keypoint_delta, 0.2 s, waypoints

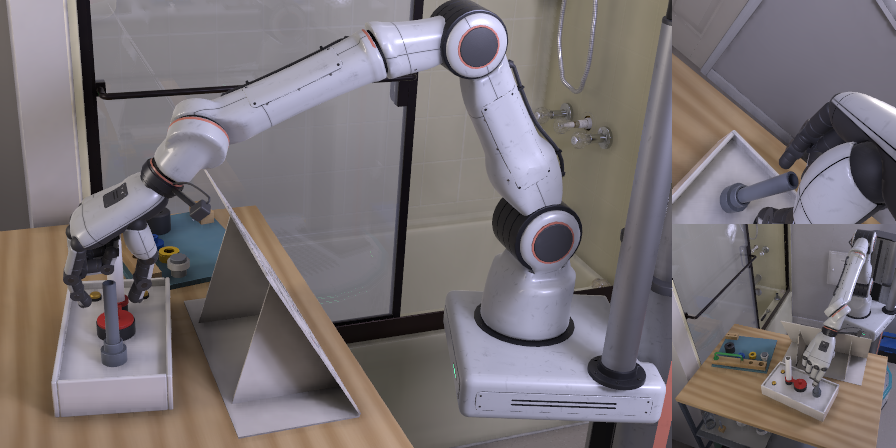R -314 718 1274, -6 98 16, -96 -1 -28, 32, tips 21 30 177, 22 104 178, 9 62 102, -14 57 88, -30 56 80. Base. Camera 886, 2 42 91, 100 -4 0

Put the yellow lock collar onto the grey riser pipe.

R499458523508502490499502491t500497500i500501500m500500503r500500503l500500503 B500500500
